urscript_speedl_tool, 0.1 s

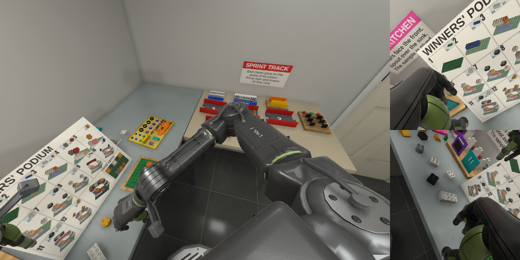R -195 554 125, 0 100 0, -93 0 -36, 27, tips 15 18 124, 15 76 125, 7 44 74, -10 40 66, -21 39 59. L -438 454 68, 0 100 0, 97 0 -26, 27, tips 15 -18 124, 15 -76 125, 6 -44 74, -10 -40 66, -22 -39 60. Base. Camera 1439, 0 70 71, 100 0 0

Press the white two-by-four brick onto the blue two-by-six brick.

speedl(in_tool([0.000, 0.000, 0.000, 0.00, 0.00, 0.00]), a=5) # right
rq_move(183) # right
set_thumb([0.000, 0.000, 0.000]) # right
set_index([0.000, 0.000, 0.000]) # right
set_middle([0.000, 0.000, 0.000]) # right
set_ring([0.000, 0.000, 0.000]) # right
set_little([0.000, 0.000, 0.000]) # right
speedl(in_tool([-0.216, -0.097, 0.000, 0.00, 0.00, 0.00]), a=5) # left
rq_move(184) # left
set_thumb([0.000, 0.000, 0.000]) # left
set_index([0.000, 0.000, 0.000]) # left
set_middle([0.000, 0.000, 0.000]) # left
set_ring([0.000, 0.000, 0.000]) # left
set_little([0.000, 0.000, 0.000]) # left
set_base([0.000, 0.000, 0.00])
